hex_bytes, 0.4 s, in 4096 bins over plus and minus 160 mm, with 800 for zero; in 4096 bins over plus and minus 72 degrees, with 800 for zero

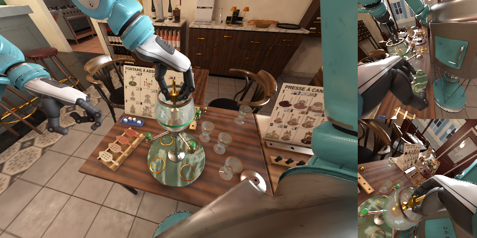R -12 194 266, -1 100 -1, 100 0 -8, 15, tips 6 32 123, 24 62 125, 6 63 124. L -249 246 178, 10 88 -47, -98 -1 -21, 34, tips 15 -13 111, 16 -81 111, 6 -43 74. Base. Camera 574, 0 74 67, 100 0 0

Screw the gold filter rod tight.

8077FD7F580B7FB81ED2C6F86BE87582589E83280688A83A800800800800800800A51800800800800800800800800800800800800
